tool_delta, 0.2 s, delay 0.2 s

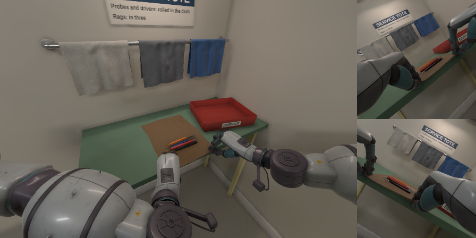R 152 420 411, -42 77 48, -43 -64 64, 0, tips 21 47 154, 29 64 155, 6 61 155. L -32 420 313, -9 78 62, 11 62 -78, 0, tips 22 -51 155, 30 -67 156, 6 -63 155. Base. Head -17 33. Camera 438, 0 54 84, 100 0 0

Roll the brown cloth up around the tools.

R499505497506500501500t501517495i500490497m500496498 L500494496495500499500t501484495i499512495m501505497 B500500500
